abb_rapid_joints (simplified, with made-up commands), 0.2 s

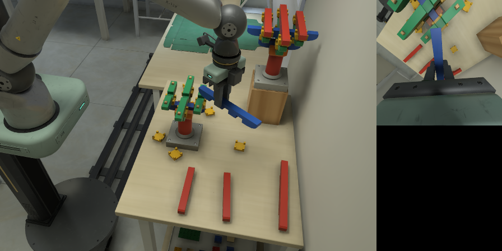R joints -7 34 -2 81 1 65 39, 624 55 992, 1 0 -100, 57 82 0, 19. Torso joints 485. Base. Camera 658 -592 1524, -14 70 -70, 98 20 1
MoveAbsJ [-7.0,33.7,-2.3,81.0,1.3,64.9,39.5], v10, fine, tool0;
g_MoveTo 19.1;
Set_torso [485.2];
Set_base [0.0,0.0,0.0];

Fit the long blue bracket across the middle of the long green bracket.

MoveAbsJ [-7.4,26.8,1.1,88.8,-0.7,64.4,28.9], v300, fine, tool0;
g_MoveTo 0.5;
Set_base [0.0,0.1,0.0];
